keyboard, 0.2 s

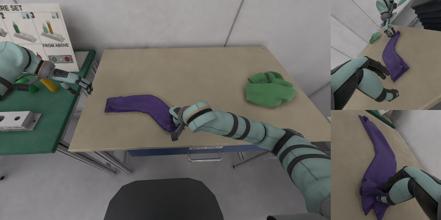R 40 483 262, 0 100 0, -46 0 89, 5, tips 13 27 106, 18 44 106, 3 45 106. L -332 412 358, 14 99 2, -98 14 -12, 37, tips 13 -15 104, 18 -64 105, 3 -64 105. Base. Head -3 49. Camera 629, 1 83 55, 100 -1 0

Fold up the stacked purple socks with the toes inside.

R> a1 r2 x5 thumb 0 -1 0 index 0 -1 -1 middle 0 -1 0 L> x1
